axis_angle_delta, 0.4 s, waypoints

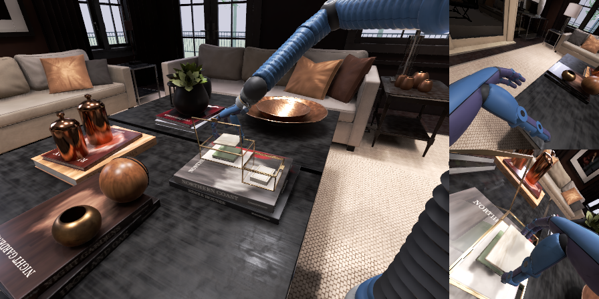R 550 -679 604, 0 0 -100, 74 -67 0, 95, tips 15 -15 141, 24 94 142, 6 94 142, -9 35 58. L 715 67 748, 12 -80 -58, -96 -25 14, 116, tips 15 27 139, 23 -111 142, 6 -111 142, -11 -111 137. Camera 804 132 1020, -24 -84 -48, -96 28 0

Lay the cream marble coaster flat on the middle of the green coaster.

right position: 0.5 0.4 -3.7; rotation: -0.43 -0.83 0.35 0.1; gripper: 8.0; thumb: 0.1 2.1 0.3; index: -0.1 -1.1 0.0; middle: 0.0 -1.1 -0.1; ring: 0.0 0.0 0.0
left position: 0.0 0.0 0.0; rotation: -0.78 -0.58 -0.24 0.1
